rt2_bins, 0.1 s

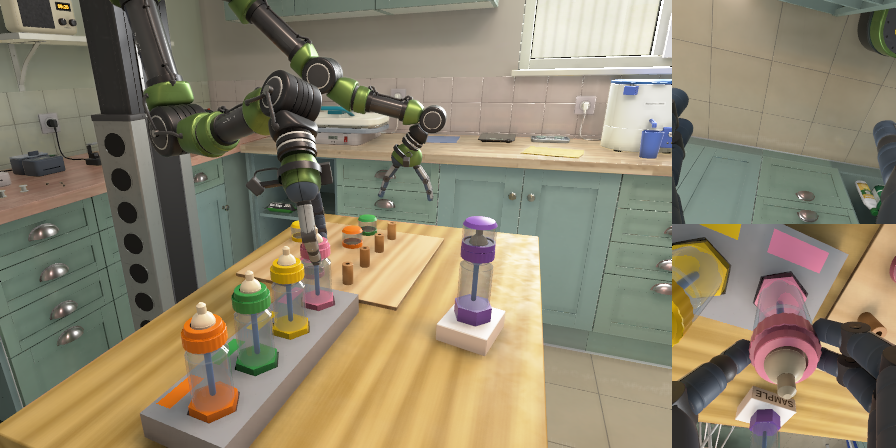R 537 -465 992, 13 7 -99, -28 96 3, 39, tips 0 -29 145, 12 28 146, -12 27 146. L 601 221 896, 0 0 -100, -100 0 0, 126, tips 0 75 145, 12 -74 147, -12 -74 147. Base. Camera 748 -1087 1262, -26 91 -33, 96 26 -2

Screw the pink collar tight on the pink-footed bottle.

0 128 128 128 128 128 110 208 128 129 127 128 126 127 128 127 127 128 128 128 128 128 128 0 128 128 128 128 128 128 128 128 128 128 128 128
